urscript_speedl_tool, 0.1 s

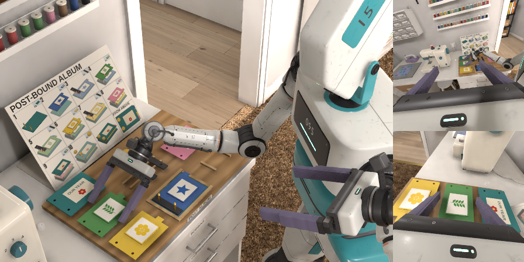R -268 1231 1052, -50 56 -66, -79 0 61, 113. L 162 798 720, -78 37 50, 56 6 83, 128. Base. Camera 1279, -1 66 75, 100 1 0

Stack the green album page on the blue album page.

speedl(in_tool([0.000, 0.000, 0.000, 0.00, 0.00, 0.00]), a=5) # right
rq_move(31) # right
speedl(in_tool([0.000, 0.000, 0.000, 0.00, 0.00, 0.00]), a=5) # left
rq_move(0) # left
set_base([0.000, 0.000, 0.00])
